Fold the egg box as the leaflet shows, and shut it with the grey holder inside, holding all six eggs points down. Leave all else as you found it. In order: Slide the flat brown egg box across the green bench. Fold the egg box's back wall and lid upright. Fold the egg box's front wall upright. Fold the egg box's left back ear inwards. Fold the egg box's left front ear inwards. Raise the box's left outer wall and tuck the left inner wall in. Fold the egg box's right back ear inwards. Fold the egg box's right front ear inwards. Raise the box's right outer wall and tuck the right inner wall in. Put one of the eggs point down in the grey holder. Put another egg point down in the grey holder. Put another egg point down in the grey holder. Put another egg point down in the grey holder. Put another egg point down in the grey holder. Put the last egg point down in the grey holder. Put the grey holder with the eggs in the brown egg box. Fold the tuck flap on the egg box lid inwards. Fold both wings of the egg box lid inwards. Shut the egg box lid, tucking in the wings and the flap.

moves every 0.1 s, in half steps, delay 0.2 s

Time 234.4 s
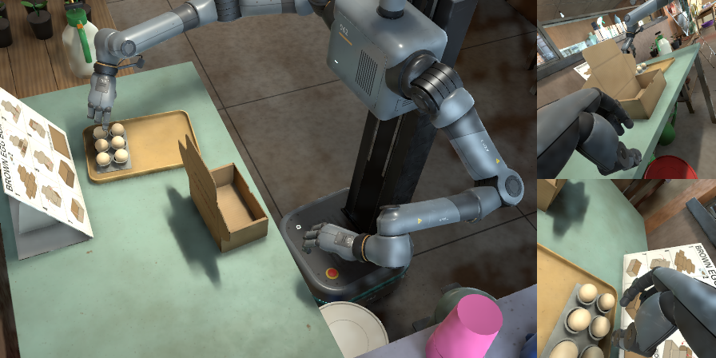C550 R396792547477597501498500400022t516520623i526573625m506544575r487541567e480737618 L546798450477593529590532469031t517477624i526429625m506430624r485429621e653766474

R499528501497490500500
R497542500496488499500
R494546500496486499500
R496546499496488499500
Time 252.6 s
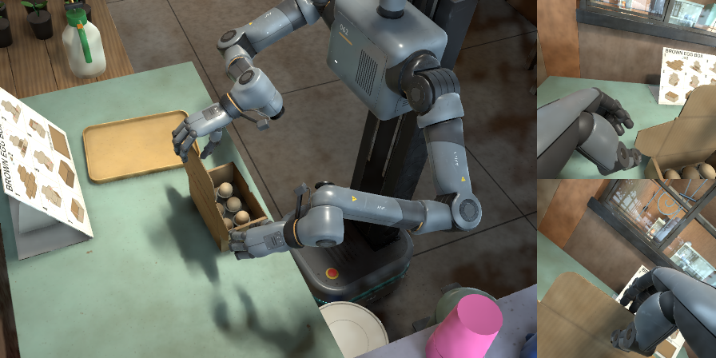C550 R467758487469594485416465459037t517520624i526573625m506573624r485573621e488755588 L498775441462571559584500554031t517477624i526429625m506430624r485429621e621764454

Rt500505500i500496500m500495500r501494500
hold
Rt500505500i500496500r501494500
Rt500504500i500496500m500495500r501494500
Rt500504500i500496500m500495500r501494500
Rt500504500i500496500r501494500
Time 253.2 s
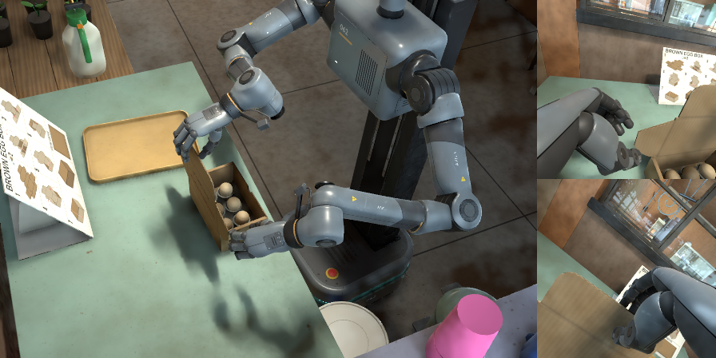C550 R468758487469594485416465459027t517525624i526569625m506568624r486567621e488755588 L498775441462571559584500554031t517477624i526429625m506430624r485429621e621764454

Rt500504500i500496500m500495500r501494499
Rt500504500i500496500m500495500r501494499
Rt500504500i500495500m500495500r501494500
Rt500504500i500495500m500495500
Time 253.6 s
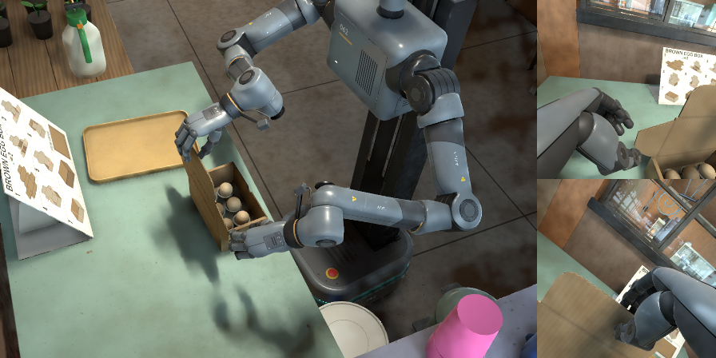C550 R468758487469594485416465459017t517530624i525564625m506563624r486559621e488755588 L498775441462571559584500554031t517477624i526429625m506430624r485429621e621764454

Rt500505500i500495500m500495500r500495500
Rt500505500i500495500m500495500
Rt499500500i500495500m500495500r500499500
Ri500495500m500495500
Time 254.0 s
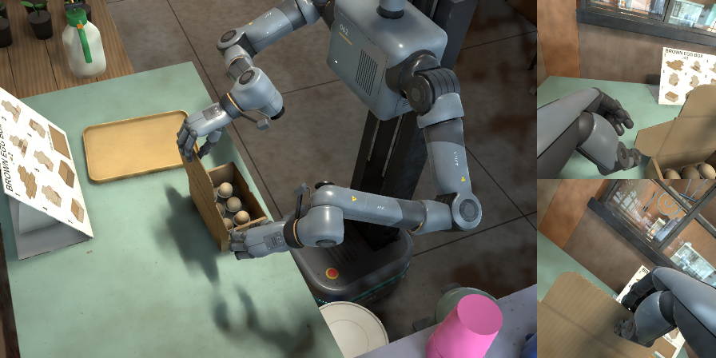C550 R468758487469594485416465459008t517533624i525559625m506556625r487554621e488755588 L498775441462571559584500554031t517477624i526429625m506430624r485429621e621764454

Rt500499499i500495500m500497500
Rt501508498i500498499m500500499r500498499
Rt501513497i500497498m500499499r500497499
Rt501517495i500496497m500498498
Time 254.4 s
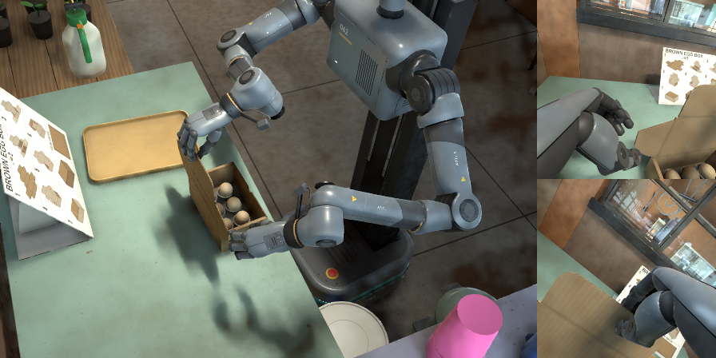C550 R468758487469594485416465459003t517533624i524553625m506552625r487554622e488755588 L498775441462571559584500554031t517477624i526429625m506430624r485429621e621764454

Rt501514496
Ri500495498m500496498r500496498
hold
hold
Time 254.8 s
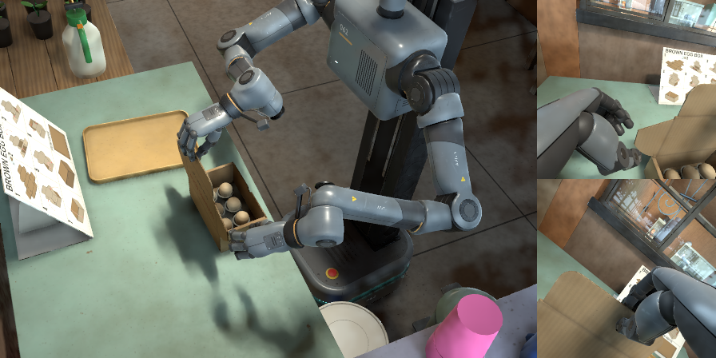C550 R468758487469594485416465459000t516537623i524553624m506553624r487554622e488755588 L498775441462571559584500554031t517477624i526429625m506430624r485429621e621764454

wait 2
R507498504496496507500
R522500511491488519500
R532504518486482525500
R534506522483482528500
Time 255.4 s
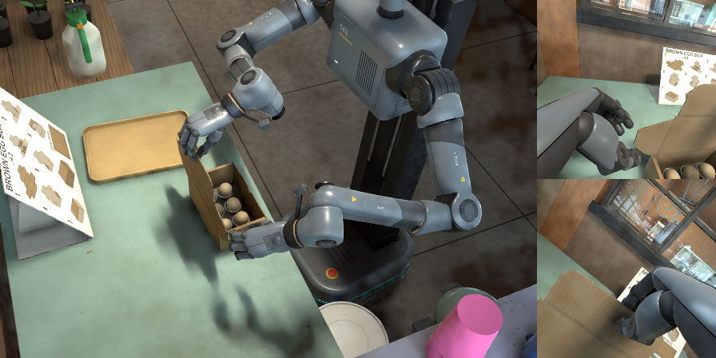C550 R468758487466592482418461457000t516537623i524553624m506553624r487554621e488755589 L498775441462571559584500554031t517477624i526429625m506430624r485429621e621764454

R532510521483482528500
R531514519482480527500
R529516518479480527500i499492497r500499500e506512566
R526520515479482527500e507508562
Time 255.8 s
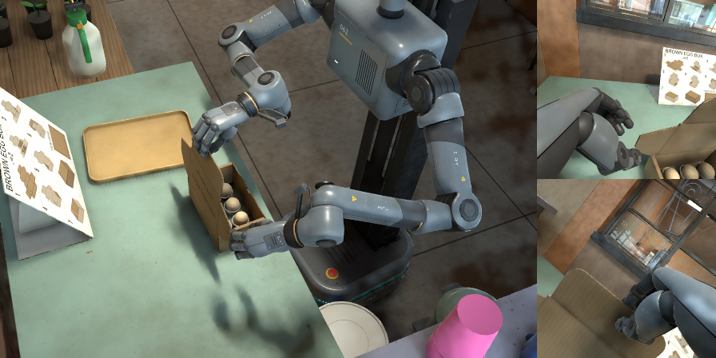C550 R475759491451580465435440453000t517537623i524555624m506552624r487551620e489759601 L498775441462571559584500554031t517477624i526429625m506430624r485429621e621764454

R522524514480484525500
R518530513477486525500
R515536510477490525500t501509497i499491497
R512542508477494525500
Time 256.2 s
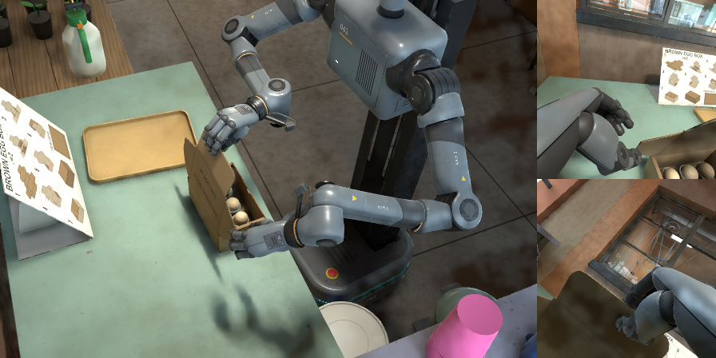C550 R481761494443562447454422458000t517539623i524557625m506552624r487551620e490761614 L498774442462571559584500554031t517477624i526429625m506430624r485429621e621764454

R509552505481496521500
R506562502488498513500i499487495e512516505
R500554500
R496532499
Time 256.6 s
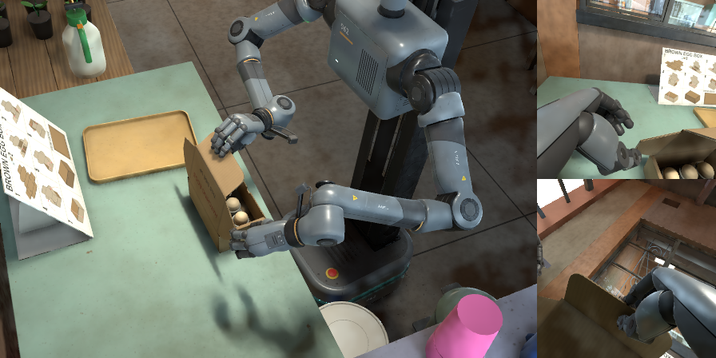C550 R485767496436542436470409470000t517541622i524557625m506554625r487552621e494766620 L499774442462571559584500554031t517477624i526429625m506430624r485429621e621764454

hold
hold
hold
R493512499t500505499i500496499m500497499
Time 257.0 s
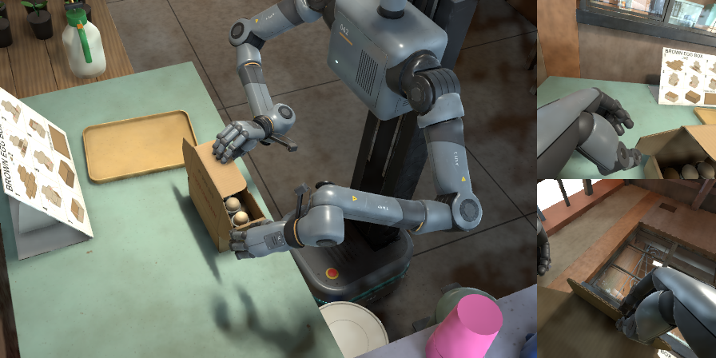C550 R485771496435540435472408471000t517538623i524555624m506554624r487552621e495767620 L498774442462571559584500554031t517477624i526429625m506430624r485429621e621764454

R493514499500502497500t500499500i500499500m500499500r500500501
R492516501i500501500m500501500r500501500
R492514501t500499500i500501500m500502500r500502500
R492516501t500499499i500502499m500502499r500502499
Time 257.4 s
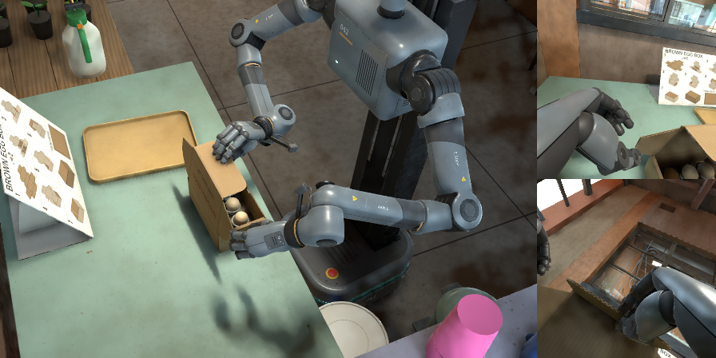C550 R485772496435539435472408472003t517536624i524556625m506555625r487553621e495767620 L498775442462571559584500554031t517477624i526429625m506430624r485429621e621764454

R493516502t500498499i500502499m500502499r500502499
R495516503t500491500i501508499m500510499r499508500
R495516503t500486500i501516499m500513499r499514499
R495518503t500482501i502522499m500519499r498520499
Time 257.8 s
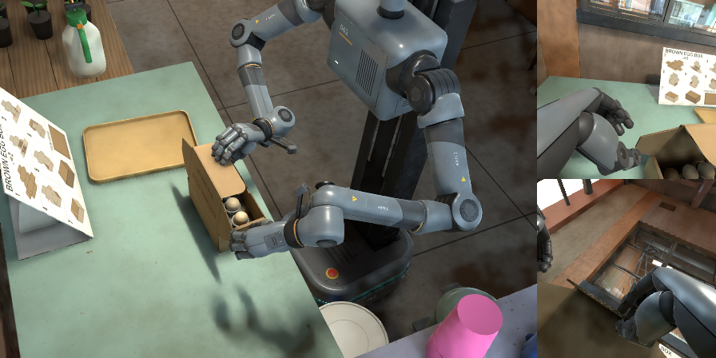C550 R485774497435540435472408472008t517535623i525559624m506559625r487557621e496768620 L498775441462571559584500554031t517477624i526429625m506430624r485429621e621764454

R496516502t500481500i502525498m500523498r498522498
R496516502t500482500i503526497m500525497r498526497
R496516502t500489500i502519497m500520497r498522497
R497514500m500513498r499515497
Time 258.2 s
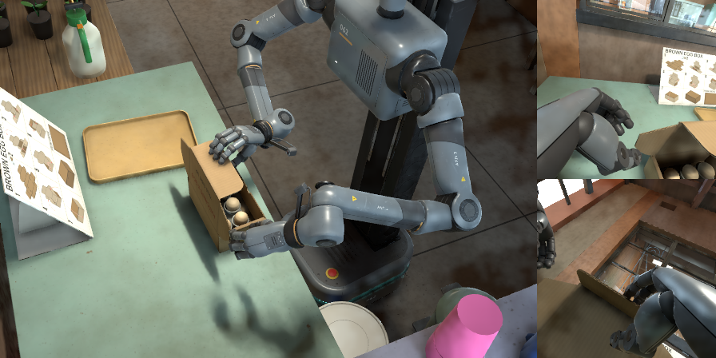C550 R485777497435540435472408472054t517514623i527586623m506584623r484581620e497768621 L498775442462571559584500554031t517477624i526429625m506430624r485429621e621764454

R497514500i500502500m500505500r500500501
R499514501i500497502r501492503
R499514501i499492503m500492503r501491503
R497514500i499490504m500488503r501490503
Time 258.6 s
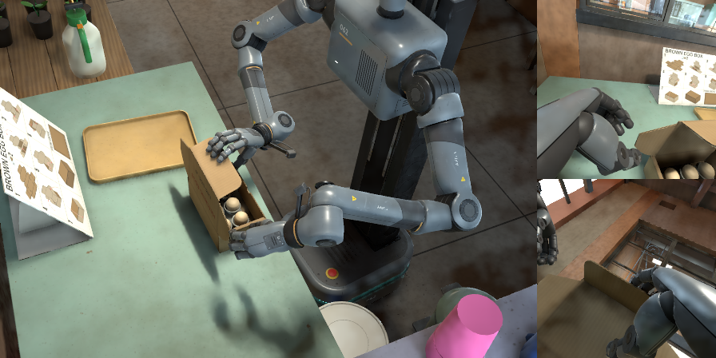C550 R485779498435540435471408472079t517506623i529602620m506601621r483597618e497769621 L498775442462571559584500554031t517477624i526429625m506430624r485429621e621764454

R497516500i499489503m500489503r501490502
R496518502i499490502m500491501r501491501
R496518502501500499500i499492501m500492501r501492501
R496516502i499494501m500493501
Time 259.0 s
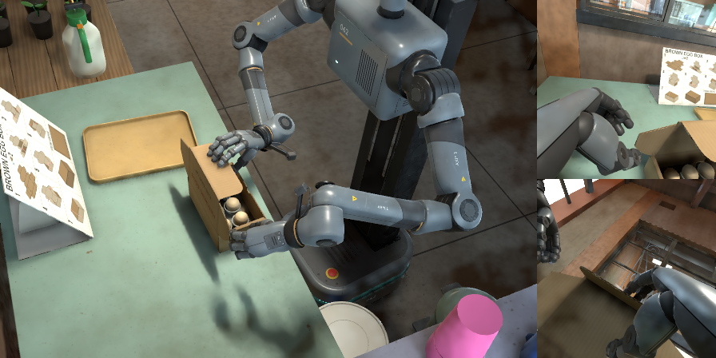C550 R485781498435540435472408472069t517506623i528592625m506592624r484590621e498770621 L498775442462571559584500554031t517477624i526429625m506430624r485429621e621764454

R494516500m500494500
R494518500i500500499r500495500e497498497
R494520500i500502499
R493518502r500495499
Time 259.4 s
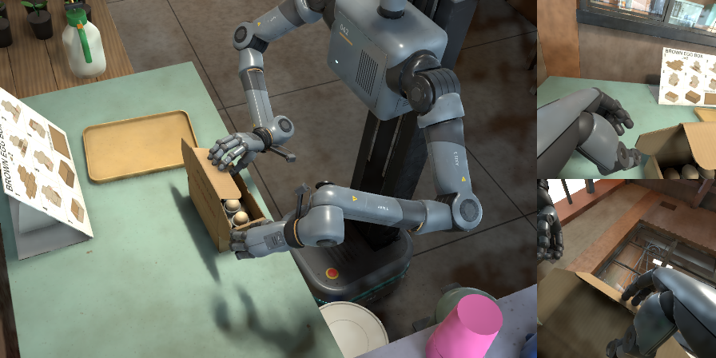C550 R485784498435540435472408472064t517506624i527585626m506588625r484587622e498770621 L498775441462571559584500554031t517477624i526429625m506430624r485429621e621764454

R496512502m500496500
R499476501
R499440501503500497500
R492430503509500490500m500498500r500501500e485476514
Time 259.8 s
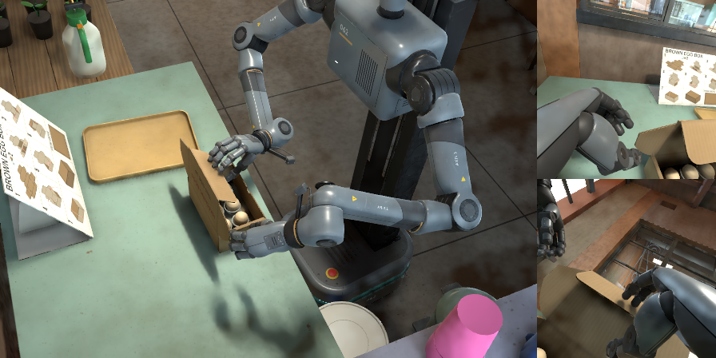C550 R485786498435540435472408471063t517506624i527587625m506585625r484585621e498770620 L498775441462571559584500554031t517477624i526429625m506430624r485429621e621764454

R486438504516500482500m500500499r500503500e482474514
R482444505520502478500m500501500r500504500e482474511
R485452508523500477500m500503500
R492470506515500486500r500502500
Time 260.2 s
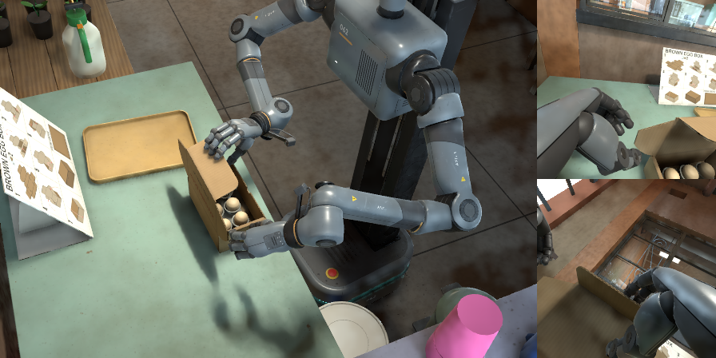C550 R483772499439551439464414464062t517506624i527587625m506584624r484585621e495766623 L498775441462571559584500554031t517477624i526429625m506430624r485429621e621764454

Rm500502500
R500498500
Rm500501500
hold
